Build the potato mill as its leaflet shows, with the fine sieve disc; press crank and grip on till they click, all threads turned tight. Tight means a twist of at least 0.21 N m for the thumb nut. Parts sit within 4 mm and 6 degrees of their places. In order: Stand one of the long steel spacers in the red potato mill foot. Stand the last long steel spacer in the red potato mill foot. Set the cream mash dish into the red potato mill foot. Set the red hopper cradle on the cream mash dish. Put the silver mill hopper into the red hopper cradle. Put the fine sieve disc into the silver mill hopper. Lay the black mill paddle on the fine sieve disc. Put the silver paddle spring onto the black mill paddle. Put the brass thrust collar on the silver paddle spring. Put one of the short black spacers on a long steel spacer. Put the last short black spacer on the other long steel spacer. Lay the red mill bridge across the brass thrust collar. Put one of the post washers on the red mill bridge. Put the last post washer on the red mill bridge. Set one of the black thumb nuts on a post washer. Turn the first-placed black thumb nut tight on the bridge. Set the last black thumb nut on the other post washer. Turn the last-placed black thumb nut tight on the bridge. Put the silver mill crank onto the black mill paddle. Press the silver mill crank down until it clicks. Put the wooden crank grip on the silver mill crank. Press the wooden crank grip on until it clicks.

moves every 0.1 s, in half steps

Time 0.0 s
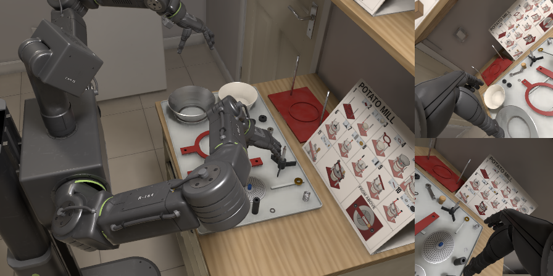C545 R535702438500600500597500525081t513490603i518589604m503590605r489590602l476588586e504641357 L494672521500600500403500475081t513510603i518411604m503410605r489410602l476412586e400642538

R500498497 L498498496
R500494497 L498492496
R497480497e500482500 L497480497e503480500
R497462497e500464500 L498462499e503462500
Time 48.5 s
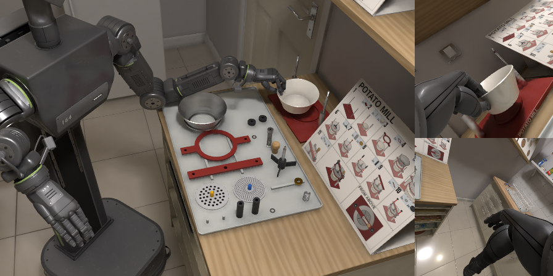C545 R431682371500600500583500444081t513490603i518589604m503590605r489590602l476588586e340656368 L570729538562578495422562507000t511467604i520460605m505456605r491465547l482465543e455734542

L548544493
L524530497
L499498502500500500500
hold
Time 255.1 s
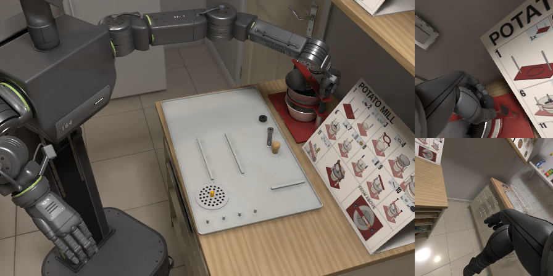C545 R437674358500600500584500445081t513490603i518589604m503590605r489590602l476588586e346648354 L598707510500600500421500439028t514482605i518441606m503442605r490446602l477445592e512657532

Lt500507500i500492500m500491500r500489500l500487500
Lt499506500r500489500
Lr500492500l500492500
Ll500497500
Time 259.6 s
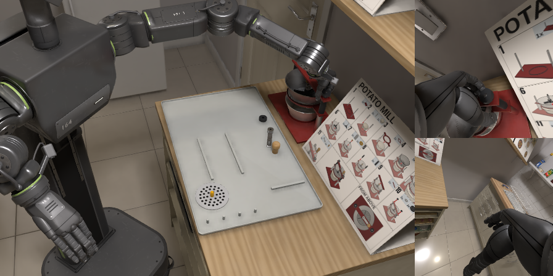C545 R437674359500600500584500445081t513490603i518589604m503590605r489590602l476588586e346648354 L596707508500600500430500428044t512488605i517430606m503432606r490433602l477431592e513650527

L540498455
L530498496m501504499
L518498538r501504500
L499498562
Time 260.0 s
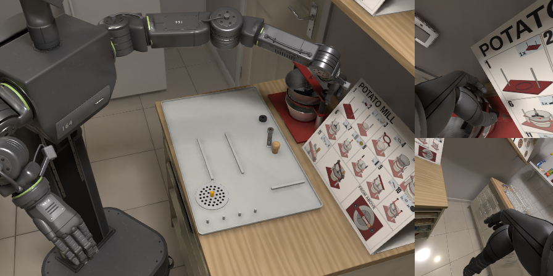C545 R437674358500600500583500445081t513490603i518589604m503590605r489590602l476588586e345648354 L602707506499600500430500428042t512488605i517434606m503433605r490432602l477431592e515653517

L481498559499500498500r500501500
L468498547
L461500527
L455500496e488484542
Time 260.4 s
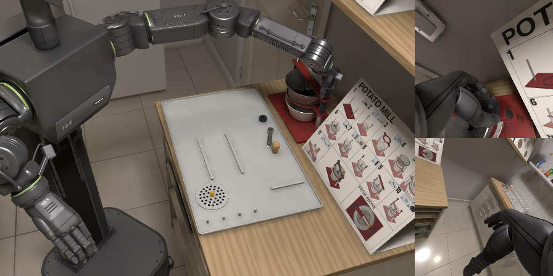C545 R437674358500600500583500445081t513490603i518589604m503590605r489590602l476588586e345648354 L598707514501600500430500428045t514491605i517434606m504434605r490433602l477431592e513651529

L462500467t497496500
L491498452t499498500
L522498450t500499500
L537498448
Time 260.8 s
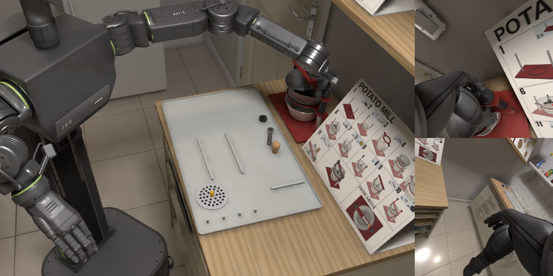C545 R437674359500600500584500445081t513490603i518589604m503590605r489590602l476588586e346648354 L596707508500600500430500428044t512488605i517430606m503433605r490433602l477431592e513650528

L540500455i501504499m500501500
L531500494i501501500
L520500539m500502500
L499496562i500499500r500503500
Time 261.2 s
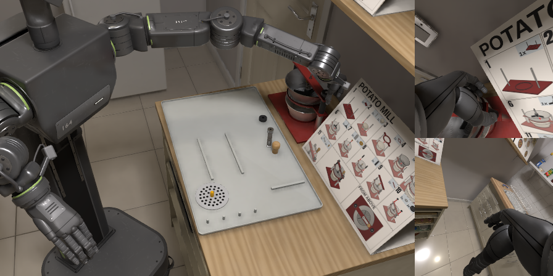C545 R437674358500600500583500445081t513490603i518589604m503590605r489590602l476588586e345648354 L602707506500600500430500428041t512487605i518434606m503433605r490432602l477431592e515653517

L481498561r500501500
L466498547
L461500527t499500500e486482556
L457500497t496497499
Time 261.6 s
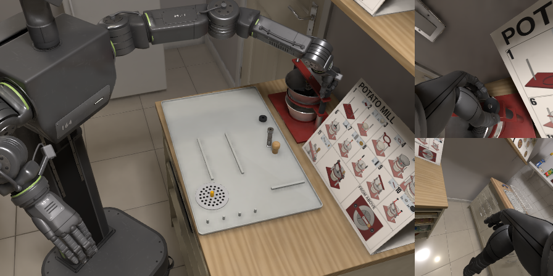C545 R437674358500600500583500445081t513490603i518589604m503590605r489590602l476588586e345648354 L598707514501600500430500428045t515491605i518433605m503434605r490433602l477431592e513651529

L462500465t497496499
L491498452t499499500
L520498450
L539498449
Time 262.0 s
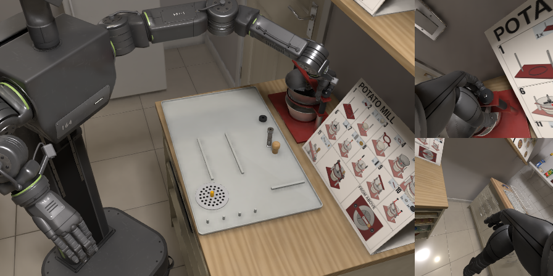C545 R437674359500600500584500445081t513490603i518589604m503590605r489590602l476588586e346648354 L596707508500600500430500428044t512488604i518430605m503433605r490433602l477431592e513650528

L540500455i500504500
L531500494
L518498538i500501500
L499498562
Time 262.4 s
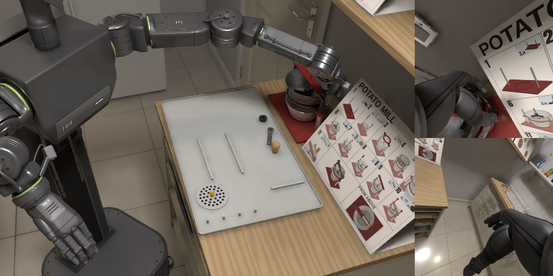C545 R437674358500600500583500445081t513490603i518589604m503590605r489590602l476588586e346648354 L602707506500600500430500428042t512488605i518434605m503434605r489433602l477431592e515653517

L481498561
L468498547
L464498532
L474500520
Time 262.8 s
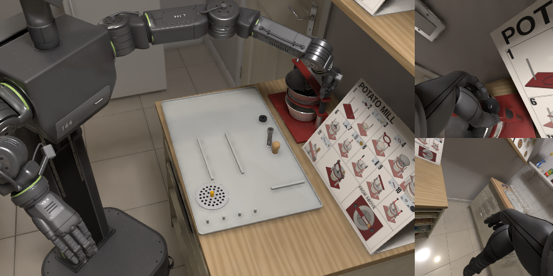C545 R437674358500600500583500445081t513490603i518589604m503590605r489590602l476588586e345648354 L599707514500600500430500429045t515492605i518434605m503434605r490433602l477431592e513651529

Lt497495499
Lt500498500
hold
Lt501501500
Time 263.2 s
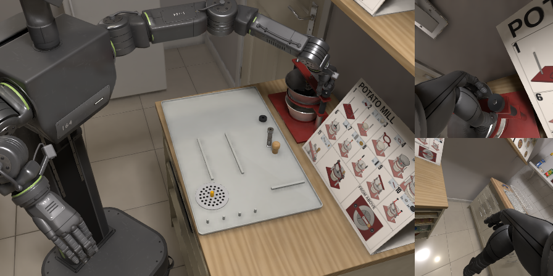C545 R437674358500600500584500445081t513490603i518589604m503590605r489590602l476588586e346648354 L597707516500600500430500428041t512487604i518434605m503434605r490433602l477431592e512651532

L493498496e501494496
L479498478e501486498
L472496457e502488494
L493498450
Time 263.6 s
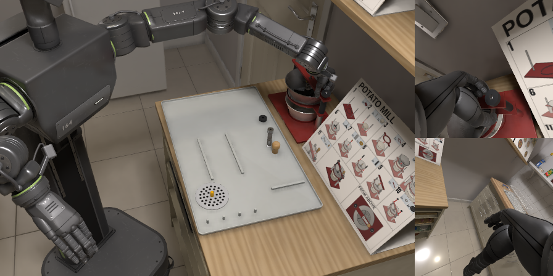C545 R437674358500600500584500445081t513490603i518589604m503590605r489590602l476588586e346648354 L595707512500600500430500428042t513488604i518434605m503434605r490433602l477431592e512649532

L522498450
L539498449
L540498455
L531498494
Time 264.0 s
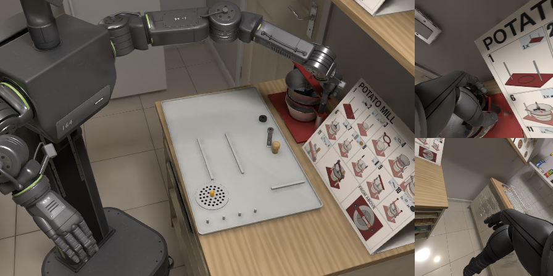C545 R437674359500600500584500445081t513490603i518589604m503590605r489590602l476588586e346648354 L600707504500600500430500428043t513488604i518434605m503432605r489430602l477431592e514652519

L518498538
L499498562
L481498561
L468500547
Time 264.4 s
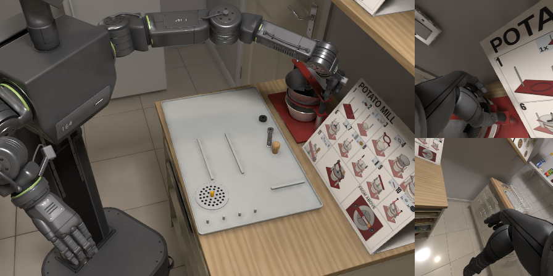C545 R437674358500600500583500445081t513490603i518589604m503590605r489590602l476588586e345648354 L601707511500600500430500429042t513488604i518434605m503434605r490433602l477431592e514652523

L461500529
L457500497t496496500e489484540
L462500465t496496500
L491498452t499499500
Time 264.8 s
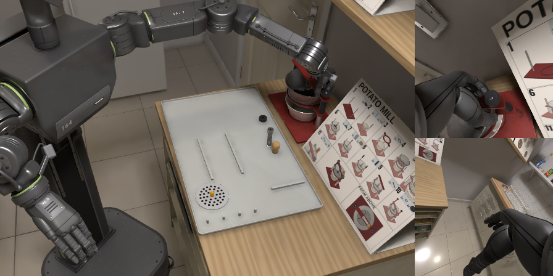C545 R437674358500600500584500445081t513490603i518589604m503590605r489590602l476588586e345648354 L595707512501600500430500428042t512488604i518434605m503434605r490433602l477431592e512649532

L520498450
L539498449i500502500
L540498455i500504500
L531500494i500501500
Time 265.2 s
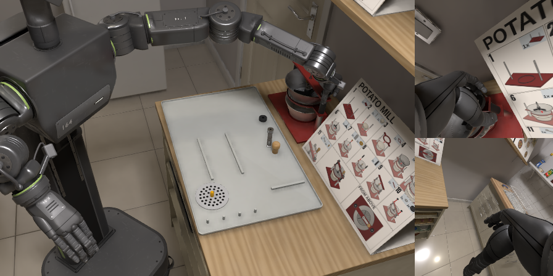C545 R437674359500600500584500445081t513490603i518589604m503590605r489590602l476588586e346648354 L600707504500600500430500428043t512488604i517433605m503432605r489430602l477431592e514652519

L518498538
L499498562
L481498561
L468500547
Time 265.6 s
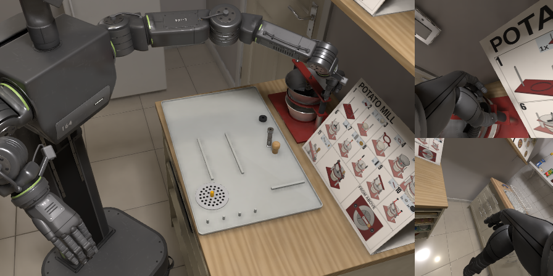C545 R437674358500600500583500445081t513490603i518589604m503590605r489590602l476588586e345648354 L601707511500600500430500429042t513489604i517434605m503434605r490433602l477431592e514652523

L461500527e486480556
L455500496t497496500e491482539
L462498465t497496500
L491498452t499499500
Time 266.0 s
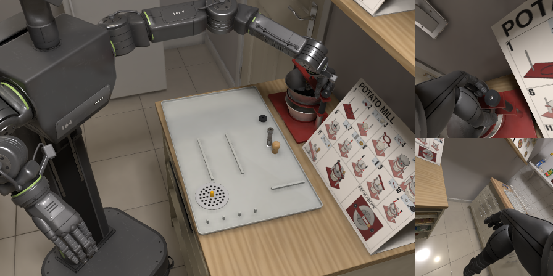C545 R437674358500600500584500445081t513490603i518589604m503590605r489590602l476588586e345648354 L595707512501600500430500428042t512488605i517434605m503434605r490433602l477431592e512649532

L522498450
L539498449t501500500
L540498455
L531500494
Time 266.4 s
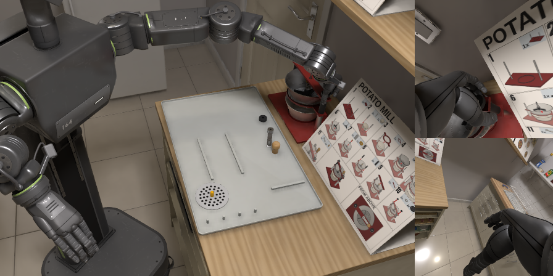C545 R437674359500600500584500445081t513490603i518589604m503590605r489590602l476588586e346648354 L600707504500600500430500428043t513488605i517433605m503432605r489430602l477431592e514652519

L518500538
L499498562
L481498561
L468498547
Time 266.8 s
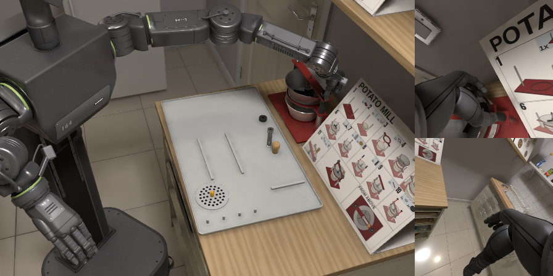C545 R437674358500600500583500445081t513490603i518589604m503590605r489590602l476588586e345648354 L601708511500600500430500429042t514488605i518433605m503434605r490433602l477431592e514652523

L461498527
L455500496t496497500e488486542
L462498467t496496500e497484512
L491500452t499499500
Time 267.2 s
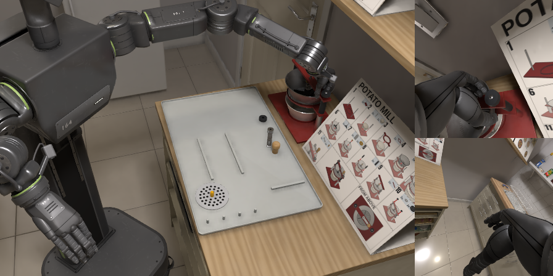C545 R437674358500600500584500445081t513490603i518589604m503590605r489590602l476588586e345648354 L595708512501600500430500428042t513488605i518433605m503434605r490433602l477431592e512650532

L522498450
L539498449
L540498455
L531500494
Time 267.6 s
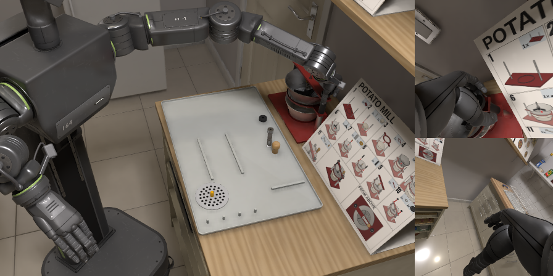C545 R437674359500600500584500445081t513490603i518589604m503590605r489590602l476588586e346648354 L600708504500600500430500428043t512488605i517433605m503432605r489430602l477431592e514652519

L518498538
L499498562
L481498561
L468500547
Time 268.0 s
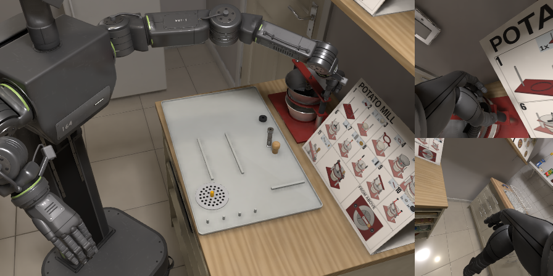C545 R437674358500600500583500445081t513490603i518589604m503590605r489590602l476588586e345648354 L601708511500600500430500429042t514489605i518433605m503434605r490433602l477431592e514652523

L461500527
L455500496e488484542
L462500465t497496499e494484513
L491498452t499499500
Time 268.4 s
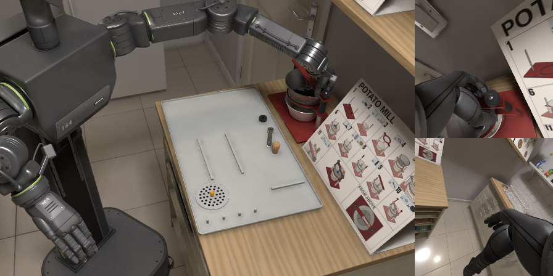C545 R437674358500600500584500445081t513490603i518589604m503590605r489590602l476588586e345648354 L595708512501600500430500428042t513488605i518433605m503434605r490433602l477431592e512649532

L522498450
L539498449
L540498455t501500500
L530500496
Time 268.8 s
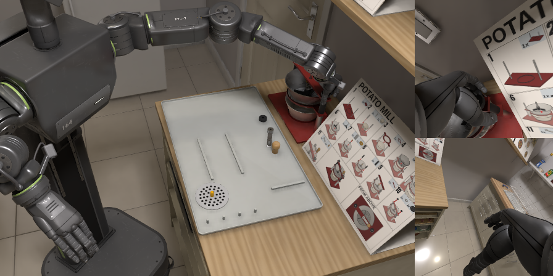C545 R437674359500600500584500445081t513490603i518589604m503590605r489590602l476588586e346648354 L600708504500600500430500428043t512488605i517433605m503432605r489430602l477431592e514652519

L518498538
L499498562
L481498561
L468500547
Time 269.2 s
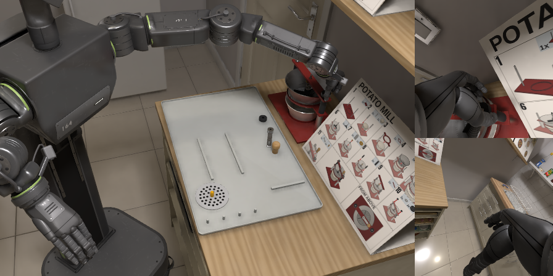C545 R437674358500600500583500445081t513490603i518589604m503590605r489590602l476588586e345648354 L601708511500600500430500429042t514489605i518433605m503434605r490433602l477431592e514652523

L461500527
L455500496t495496500
L462498467e496488513
L491498452e509494469
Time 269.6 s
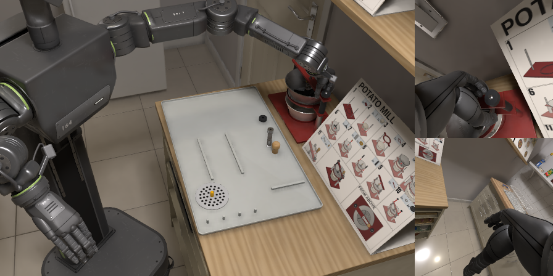C545 R437674358500600500584500445081t513490603i518589604m503590605r489590602l476588586e345648354 L595708512501600500430500428042t512488605i518433605m503434605r490433602l477431592e512650532

L522498450t501500500e519506431
L539498449t501500500e519514410
L540498453i501504500
L531498492
